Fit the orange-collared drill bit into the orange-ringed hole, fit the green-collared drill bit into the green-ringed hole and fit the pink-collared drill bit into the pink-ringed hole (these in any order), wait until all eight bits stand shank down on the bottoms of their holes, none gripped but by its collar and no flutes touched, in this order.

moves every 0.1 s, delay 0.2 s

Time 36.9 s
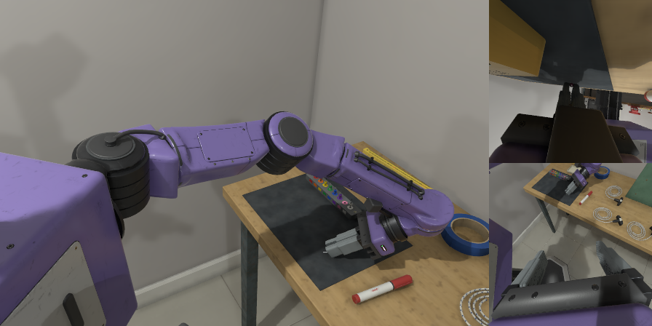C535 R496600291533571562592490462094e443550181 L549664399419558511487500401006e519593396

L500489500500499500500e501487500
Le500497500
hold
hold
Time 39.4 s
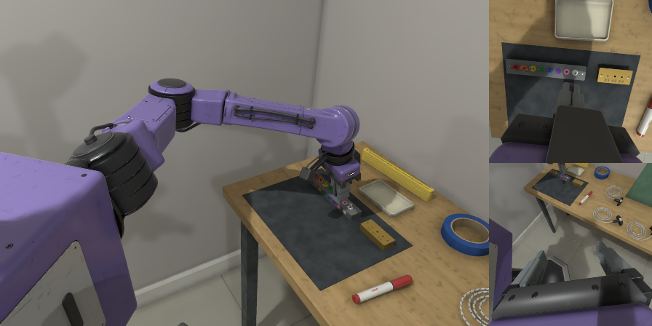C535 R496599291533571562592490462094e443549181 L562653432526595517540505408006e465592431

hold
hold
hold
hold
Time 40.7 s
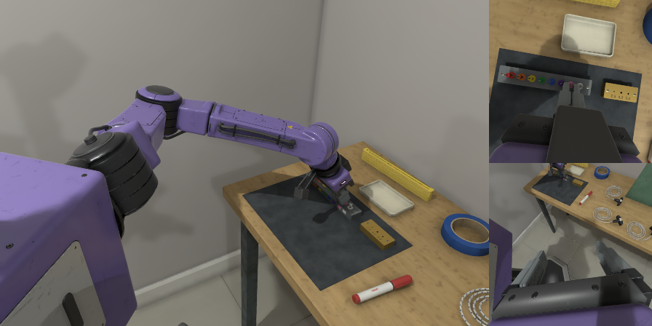C535 R496600291533571562592490462094e443549181 L564660436543588522545500411006e459595431

hold
hold
hold
hold
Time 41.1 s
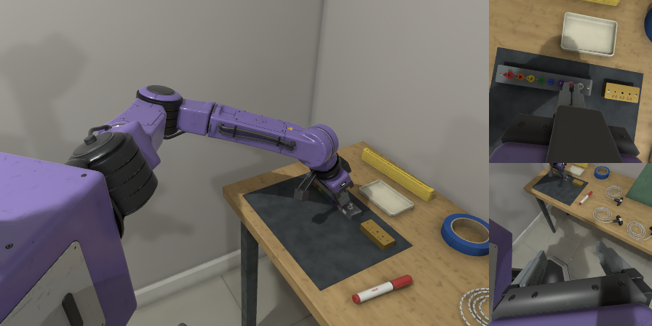C535 R496599291533571562592490462094e443549181 L564661436543588522545500411006e459595431

L500501500
L500502500
L500503500
L500504500
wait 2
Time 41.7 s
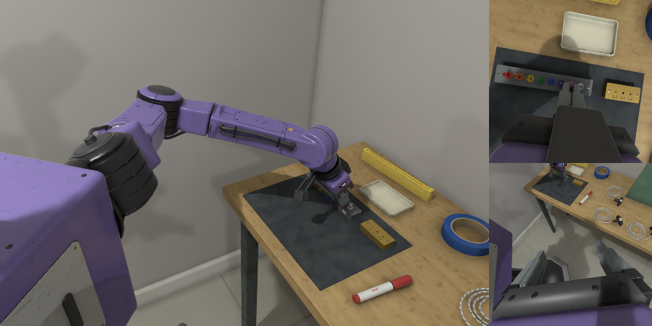C535 R496600291533571562592490462094e443549181 L564661436543588522545500411006e459595431

hold
hold
L500500500500500500515
L500500500500500500503
L500498500
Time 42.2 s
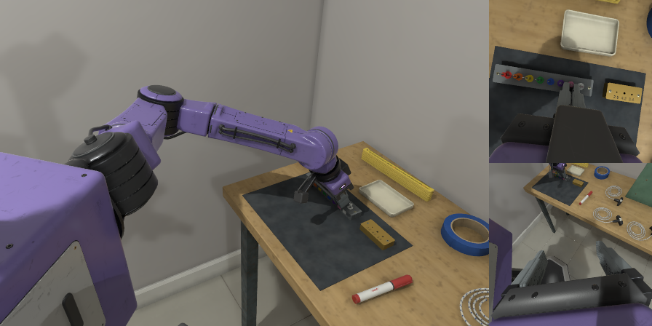C535 R496600291533571562592490462094e443549181 L564662436543588522545500411006e459595431

L500495500
L498487499
L495479497
L487469493
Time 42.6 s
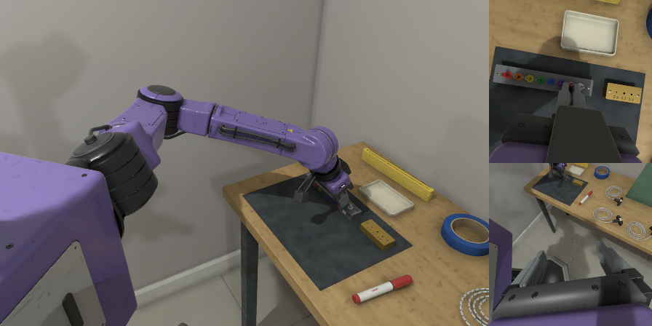C535 R496600291533571562592490462094e443549181 L564662436543588522545500411009e459595431

L478462488
L472459485
L471460484
L474463486500500500540
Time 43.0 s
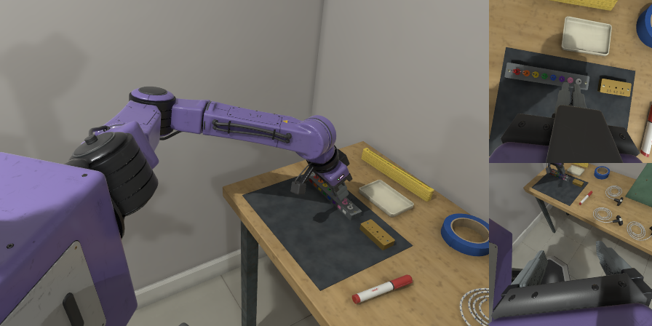C535 R496600291533571562592490462094e443549181 L561653434543588522545500411009e454596431

L478468488500500501540
L483474491500500501540
L488481494500500501540
L493488496500499500540
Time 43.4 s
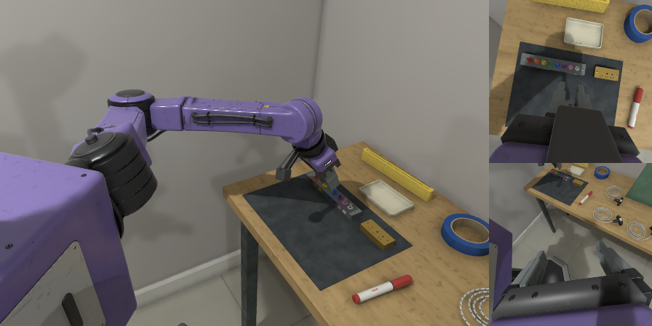C535 R496600291533571562592490462094e443549181 L552641430543587522545500411038e445597430

L496494498500500500517
hold
hold
hold
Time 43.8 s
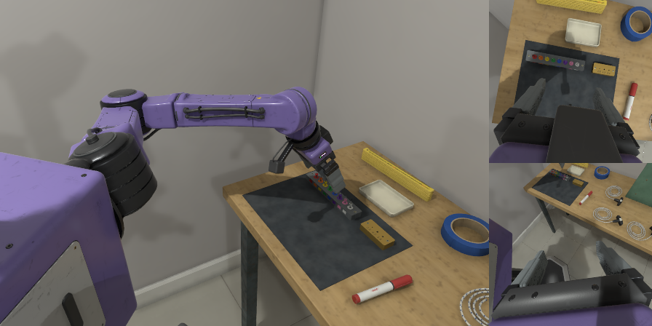C535 R496600291533571562592490462094e443549181 L549635428543587522546500411094e443596429

hold
hold
hold
hold
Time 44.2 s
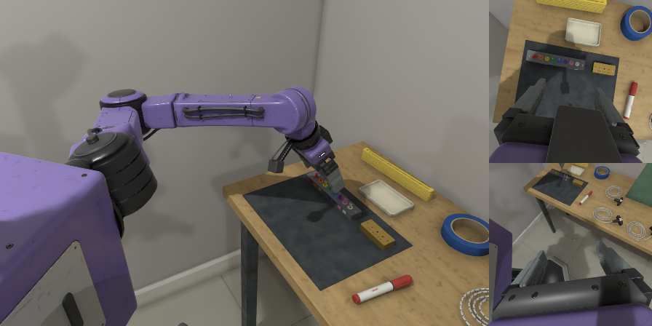C535 R496600291533571562592490462094e443549181 L549635428543588522545500411094e443597429

hold
hold
hold
hold
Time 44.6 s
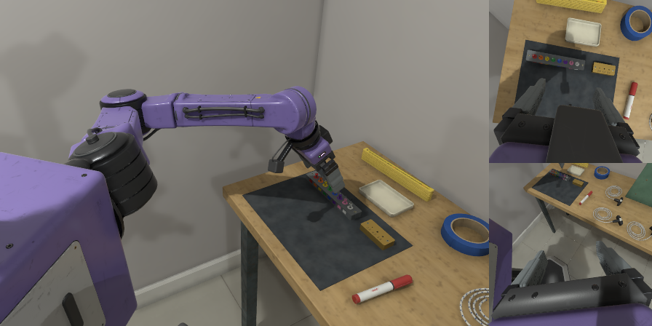C535 R496599291533571562592490462094e443549181 L549635428543588522545500411094e443596429

hold
hold
hold
hold
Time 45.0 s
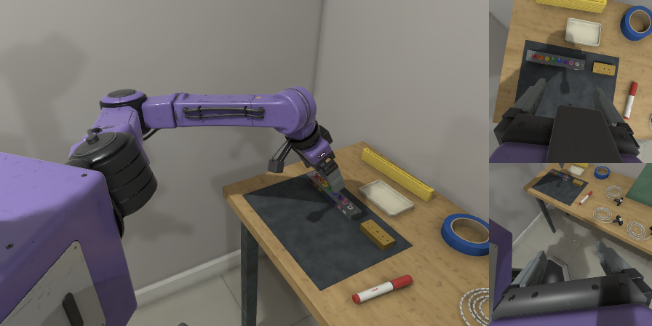C535 R496600291533571562592490462094e443549181 L549635428543588522545500411094e443596429

hold
hold
hold
hold
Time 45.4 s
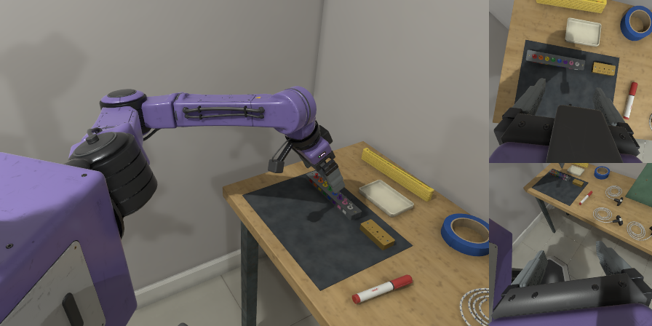C535 R496600291533571562592490462094e443549181 L549635428543588522545500411094e443596429

done
